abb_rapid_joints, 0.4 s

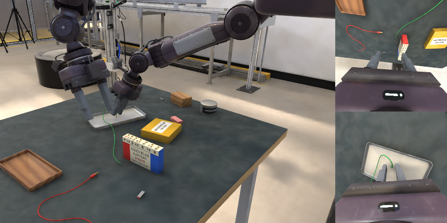R joints 39 -5 -16 29 -20 -42 30, 659 -39 28, 34 27 -90, 11 -96 -24, 24. L joints 88 19 -123 64 -75 31 137, 468 175 157, -42 -3 -91, 7 -100 0, 60. Torso joints 887. Base. Camera -58 555 439, 57 -71 -41, -77 -63 2
T_ROB_R: MoveAbsJ [39.3,-5.4,-15.7,29.4,-20.0,-42.1,29.8], vmax, fine, tool0;
T_ROB_R: g_MoveTo 24.1;
T_ROB_L: MoveAbsJ [87.5,18.6,-123.4,64.3,-74.6,31.2,137.4], vmax, fine, tool0;
T_ROB_L: g_MoveTo 59.6;
Set_torso [887.2];
Set_base [0.0,0.0,0.0];

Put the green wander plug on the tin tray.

T_ROB_R: MoveAbsJ [37.9,-4.8,-15.8,32.5,-20.7,-43.6,30.6], vmax, fine, tool0;
T_ROB_R: g_MoveTo 31.8;
T_ROB_L: MoveAbsJ [87.6,18.6,-123.4,64.3,-74.6,31.2,137.4], vmax, fine, tool0;
Set_base [-0.1,-0.1,0.0];
